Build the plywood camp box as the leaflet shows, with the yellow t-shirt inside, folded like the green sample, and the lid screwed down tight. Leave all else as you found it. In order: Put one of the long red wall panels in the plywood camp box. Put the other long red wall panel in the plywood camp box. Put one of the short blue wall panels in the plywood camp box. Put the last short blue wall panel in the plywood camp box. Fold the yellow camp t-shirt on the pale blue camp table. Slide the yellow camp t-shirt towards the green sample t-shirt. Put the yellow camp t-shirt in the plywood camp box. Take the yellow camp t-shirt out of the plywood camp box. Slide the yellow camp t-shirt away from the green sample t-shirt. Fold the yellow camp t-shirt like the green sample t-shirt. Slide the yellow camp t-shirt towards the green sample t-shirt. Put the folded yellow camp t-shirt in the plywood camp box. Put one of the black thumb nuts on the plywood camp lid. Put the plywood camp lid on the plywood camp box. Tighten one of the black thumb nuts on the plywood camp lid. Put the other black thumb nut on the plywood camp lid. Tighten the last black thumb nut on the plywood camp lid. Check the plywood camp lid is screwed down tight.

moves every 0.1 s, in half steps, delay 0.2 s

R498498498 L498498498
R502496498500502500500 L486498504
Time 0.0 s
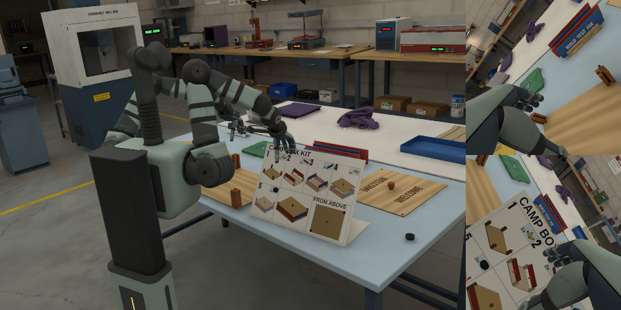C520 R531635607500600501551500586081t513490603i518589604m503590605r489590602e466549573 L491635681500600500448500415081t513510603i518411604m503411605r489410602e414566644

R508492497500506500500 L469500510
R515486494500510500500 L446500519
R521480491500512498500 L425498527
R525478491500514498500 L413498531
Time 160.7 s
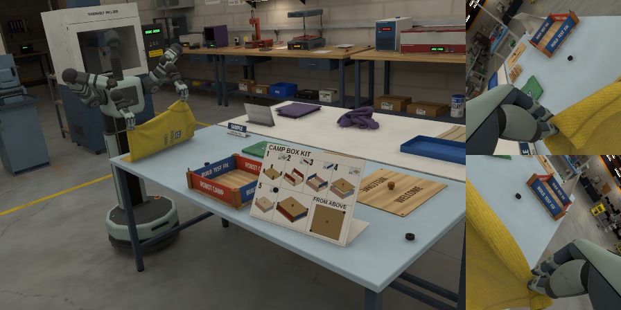C520 R343652815500600500565500424000t512531606i519542605m503541605r489538602e265575834 L410631872500600500435500576000t512468606i517457606m504457606r490462603e398566956

hold
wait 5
R503504496 L503504496
R511512489498500498500 L511510489498500498500
R518520480496500497500 L518518480496500497500
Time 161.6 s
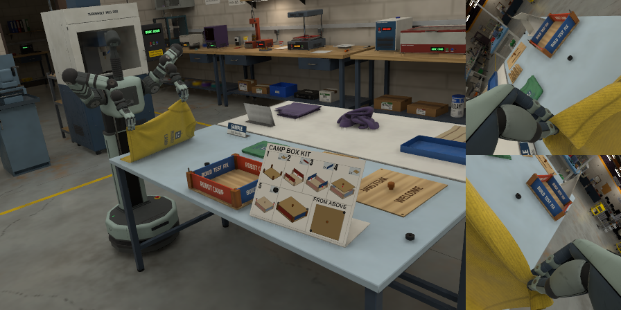C520 R343652815500600500565500424000t512531606i519542605m503541605r489538602e265575834 L410631872500600500435500576000t512468606i517457606m504457606r490462603e398566956

R523526475495500495500 L523526475495500495500
R525528473495500495500 L525526473495500495500
R523528471493500495500 L523526471493500495500
R523526473493500495500 L523526473493500495500
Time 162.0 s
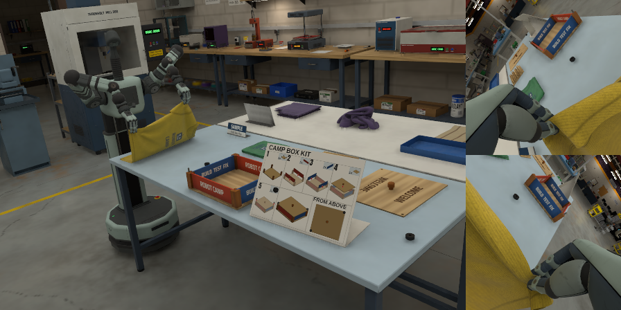C520 R347656811502600498565497424000t512531606i519542605m503541605r489538602e269577833 L414635868502600498435503576000t512468606i517457606m504457606r490462603e399568953

R523526473493500495500 L525526473493500495500
R523526473495500495500 L525524473493500495500
R523526473495500495500 L523526473493500495500
R525526473493500495500 L523526473493500495500
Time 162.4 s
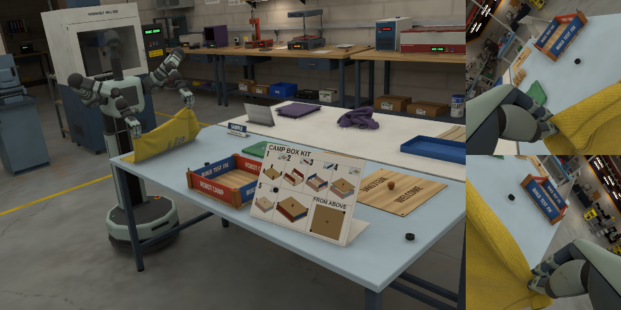C520 R352663804506600493565491424000t512531606i519542605m503541606r489538602e274582830 L419641861506600493435509575000t512468606i517457606m504457606r490462603e401572947

R525526473493500495500 L525526473
R525526473495500495500 L525526473496500497500
R523528471495500495500 L525526471493500495500
R523528471493500495500 L525526471493500495500
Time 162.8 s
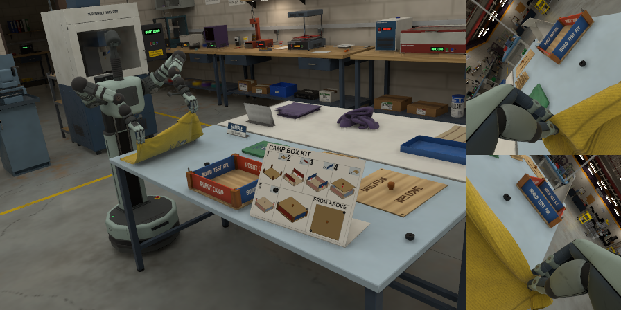C520 R358669797509599489564486425000t512531606i519542605m503542606r489538602e279587828 L425647854509599490435514575000t512468606i517457606m504457606r490462603e403576942

R523526473493500495500 L523526473493500495500
R525526473493500495500e525538493 L523526473493502495500
R523526473495500495500 L525526473493502495500
R523526473495500495500 L525526473493500495500
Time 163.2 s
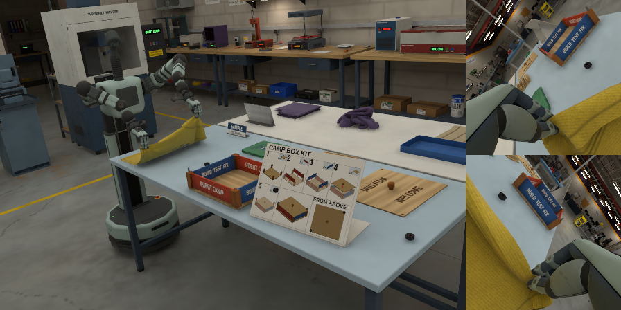C520 R364675790513598485564480426000t512531606i519542605m503542606r489538602e284593827 L431653847513598485436519574000t512468606i517457606m504457606r490462603e404581937

R525526473493500495500 L523526473493500495500
R525526473493500495500 L523526473495500495500
R525528471493500495500 L525526473495500495500
R523528471495500495500 L525526471493500495500
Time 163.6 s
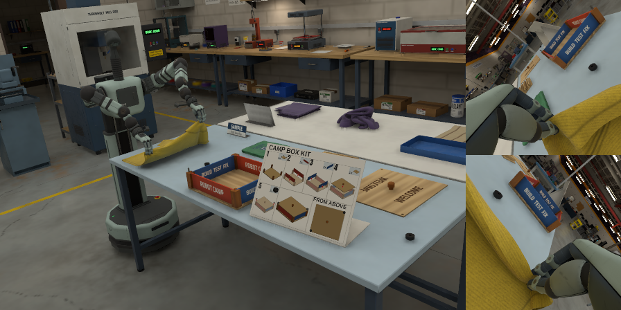C520 R369681784516597481563475427000t512531606i519542605m502542606r489538602e289600826 L436659841516597481437525574000t512468606i517457606m504457606r490462603e405587931

R523528473495500495500 L525526473493500495500
R523526473494500497500 L523524473493500495500
R521524475494500497500 L521524473493500495500
R518520480495500495500 L518520480496500497500
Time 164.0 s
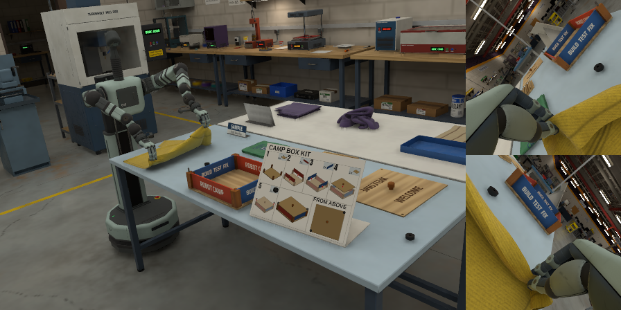C520 R375687777520595478562470428000t512531606i519542605m502542606r489538602e295608826 L442665834520595477438530573000t512468606i517457606m504457606r490462603e405594925

R512514484 L512514486498500498500
R505506493498500498500 L505506493498500498500
R500500500
hold
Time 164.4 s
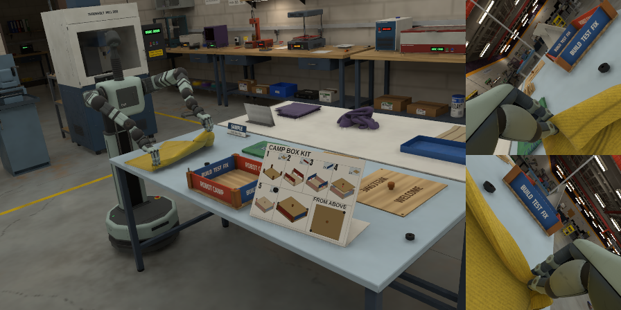C520 R379692772522594475562466429000t512531606i519542605m502542606r489538602e299615828 L447670829522594474439534572000t512468606i517457606m504457606r490462603e404601921

hold
hold
hold
hold
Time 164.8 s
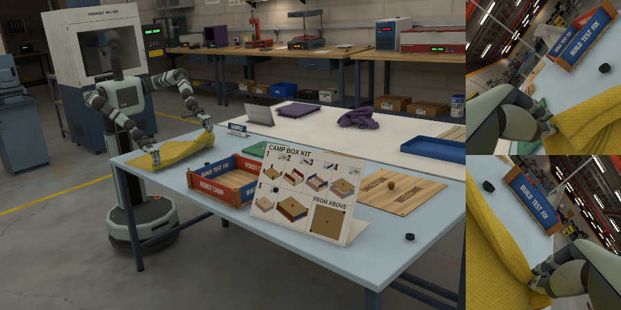C520 R380692772523594474562466429000t512531606i519542605m502542606r489538602e300616828 L447670828522594474439534571000t512468606i517457606m504457606r490462603e404601921

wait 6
L504498498
L507500493498500498500
L511504489
L514504486496500497500
L516504484496500497500
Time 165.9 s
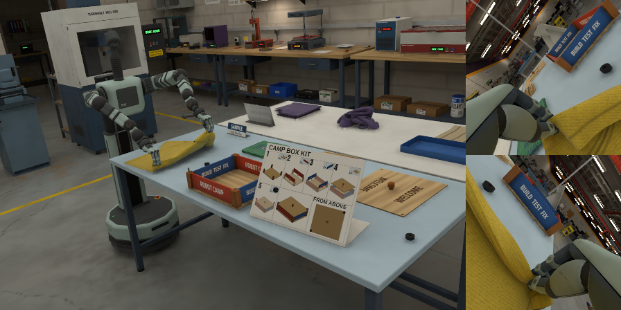C520 R380692772523594474562466429000t512531606i519542605m502542606r489538602e300616828 L448670827523594473439535571000t512468606i517457606m504457606r490462603e404602920

L516504484496500497500
L516504484496500497500
L514504486498500496500
L513504490498500496500
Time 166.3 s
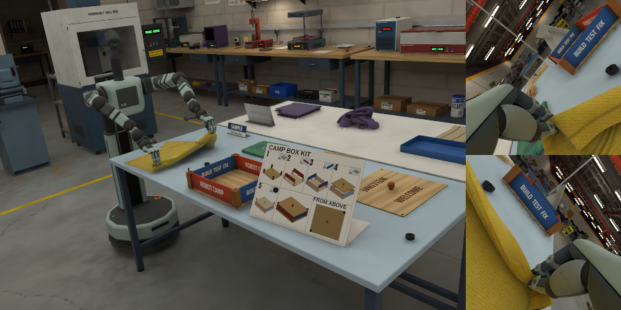C520 R380692772523594474562466429000t512531606i519542605m502542606r489538602e300616828 L452671823525592471440538570000t512468606i517457606m504457606r490462603e403607916

L509500493
hold
hold
L498498504
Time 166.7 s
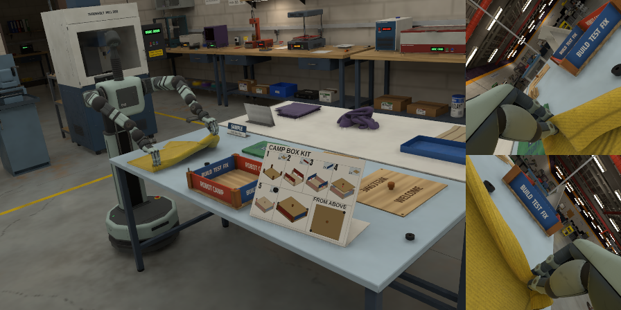C520 R380692772523594474562466429000t512531606i519542605m502542606r489538602e300616828 L455673820526591470441540570000t512468606i517457606m504457606r490462603e401612913

hold
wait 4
L497498506
hold
hold
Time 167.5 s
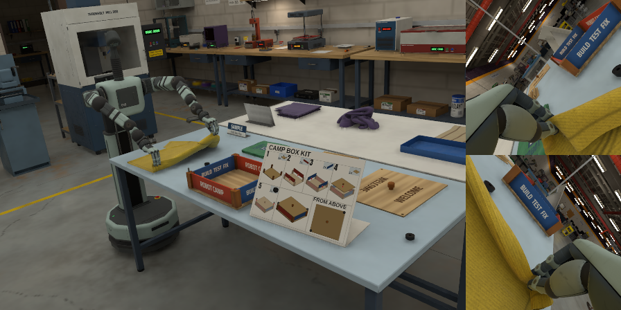C520 R380692772523594474561466429000t512531606i519542605m502542606r489538602e300616828 L455673820527591469441541570000t512468606i517457606m504457606r490462603e401612913

hold
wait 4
L493498509
R498498502502500502500 L488498516502500502500
R496498502504500503500 L483498522502500504500e512490513
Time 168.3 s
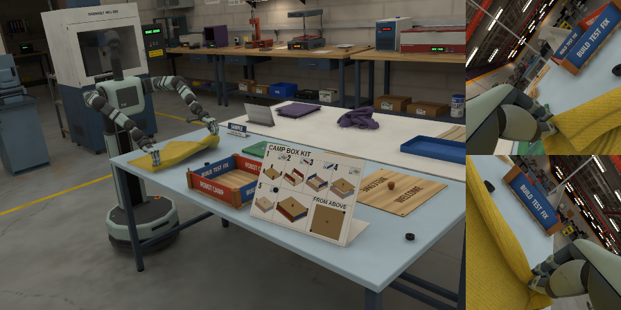C520 R380692772523594474562466429000t512531606i519542605m502542606r489538602e300616828 L455673820527591469441541570000t512468606i517457606m504457606r490462603e401612914

R497498504504502503500 L477502527505500505500e514490516
R497498504504502503500 L475502529505498505500
R497498504504500503500 L475502527505500505500
R497500504504500503500 L475502527505500505500
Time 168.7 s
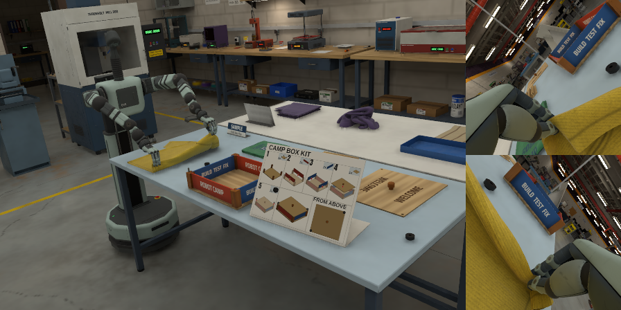C520 R379692772521595476562469428000t512531606i519542605m502542606r489538602e300616828 L451673824524593471440538570000t512468606i517457606m504457606r490462603e403608917

R497500504504500503500 L475506529507500505500
R497500504505500505500 L475506527507500505500
R497500504505500505500 L477508527507500505500
R497500506504500503500 L477510525507500505500
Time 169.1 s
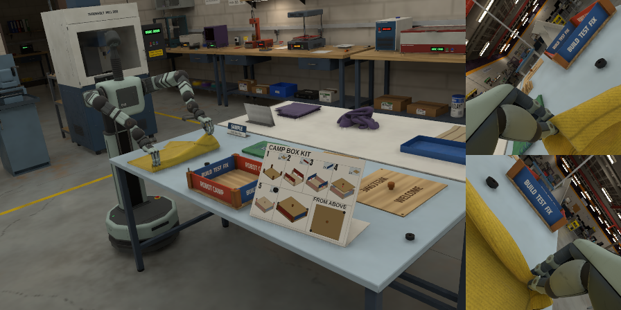C520 R379693772518596480562473427000t512531606i519542605m502542606r489538602e301615829 L446674830521595475438532572000t512468606i517457606m504457606r490462603e405604921

R495502507504500503500 L477512525507500505500
R495502505504500503500 L477514525507500505500
R497500504505500505500 L479514525507500505500
R497500504505500505500 L479514525507500505500
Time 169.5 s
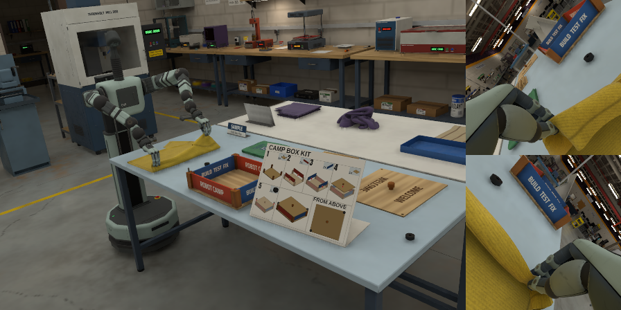C520 R378693773514597483563478426000t512531606i519542605m502542606r489538602e302615829 L441677835517596480437526573000t512468606i517457606m504457606r490462603e406601924

R495500505504500503500 L479514525507500505500
R495502507506500503500 L479516525507500505500
R495502505507500505500 L479518525507500507500
R497502504505500505500 L481520522507500507500
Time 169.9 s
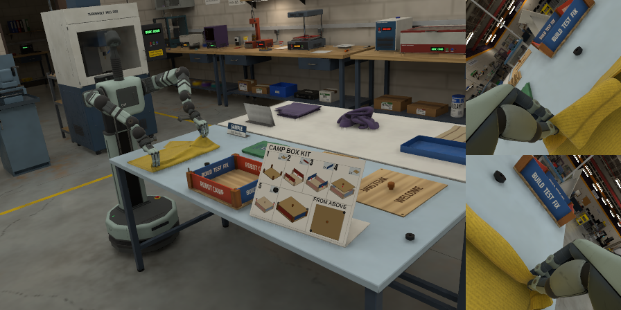C520 R378694774511598487564482425000t512531606i519542605m502542606r489538602e303615830 L437680840513598484436520574000t512468606i517457606m504457606r490462603e407600926

R497502504505500505500 L480520520507500505500
R495502505507500505500 L482524520507500505500
R495502505507500505500 L482524520507500507500
R495502505507500505500 L484526518507500507500
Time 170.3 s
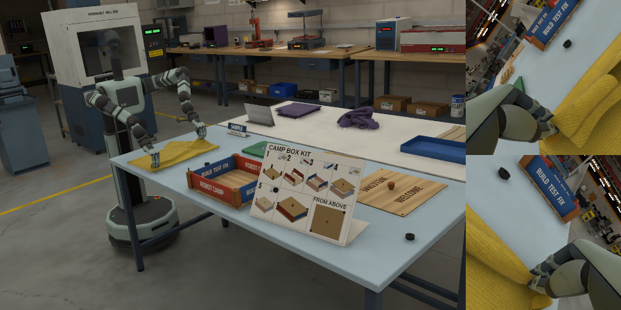C520 R377695775507599491565488424000t512531606i519542605m502542606r489538602e304616830 L433685845509599489435514575000t512468606i517457606m504457606r490462603e408600927

R497502504507500505500 L486526516507500507500
R497504504505500505500 L486528516509500505500
R495504507505500505500 L486526516509500505500
R495502505504500503500 L488522514507500505500
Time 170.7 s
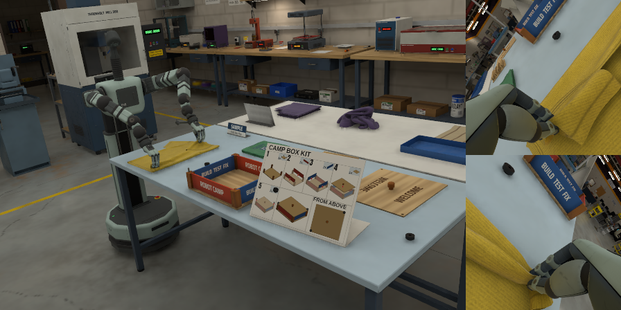C520 R377696775503600496565495424000t512531606i519542605m502542606r489538602e306617832 L429691849503600495435506575000t512468606i517457606m504457606r490462603e408602927

R497500504504500502500 L493514511e504516500
R497500504502500502500 L497508506502500502500
hold
hold
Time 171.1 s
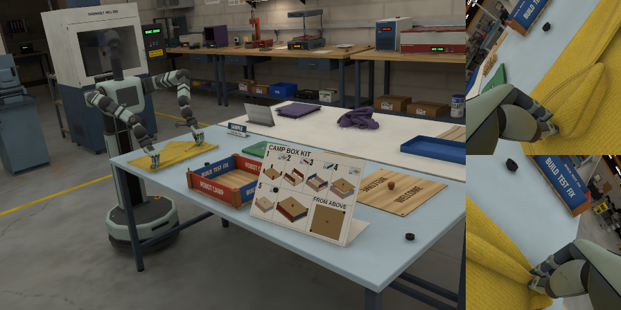C520 R376697776501600500565499424000t512531606i519542605m502542606r489538602e308618832 L427696851500600499435501576000t512468606i517457606m504457606r490462603e409604926

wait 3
L498498500
R496496502
L498498500
hold
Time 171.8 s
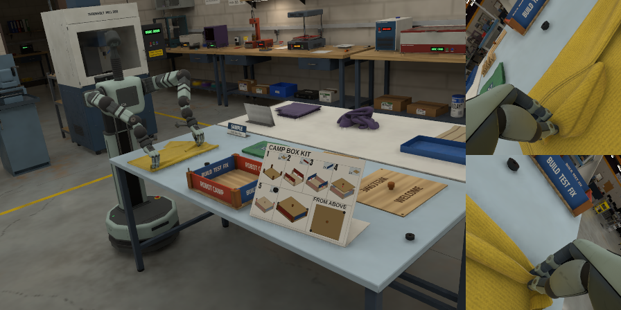C520 R376697776500600500565500424000t512531606i519542605m502542606r489538602e308618833 L427696851500600500435500576000t512468606i517457606m504457606r490462603e409604926

hold
R497502504 L498502502
R497506504 L498506502
R496508502 L500508502
R498508502 L500506500
